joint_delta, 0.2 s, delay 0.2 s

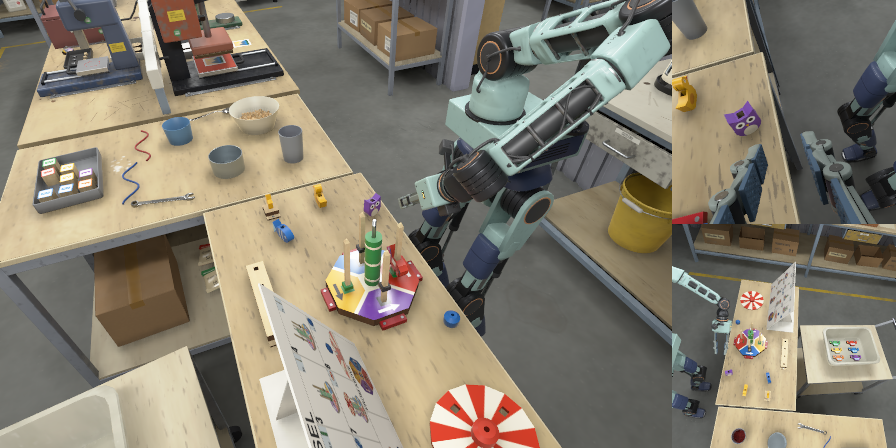R joints -92 59 -58 114 16 61 -63, 326 130 109, -2 -69 -72, -100 2 0, 39. Torso joints 428. Base. Camera 755 771 743, -25 -69 -68, -93 37 -3

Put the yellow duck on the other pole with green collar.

R598482485576486373408501 B500500500
